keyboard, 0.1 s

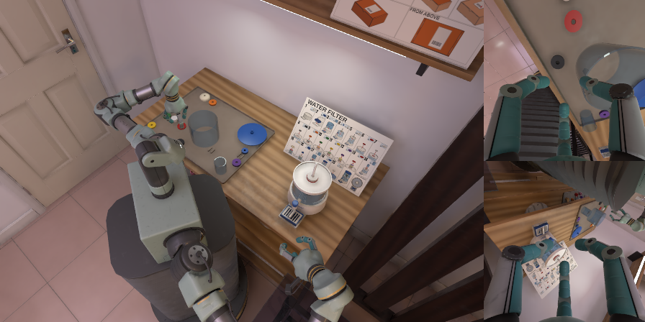R 149 969 360, -27 64 72, -23 -77 60, 40, tips 0 -28 147, 24 14 147, -24 14 147. L -319 1099 1039, 0 100 0, 57 0 82, 54, tips 0 35 146, 30 -17 147, -30 -18 146. Base. Camera 1268, -1 81 59, 100 2 0

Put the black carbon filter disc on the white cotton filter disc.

L> a3 f15
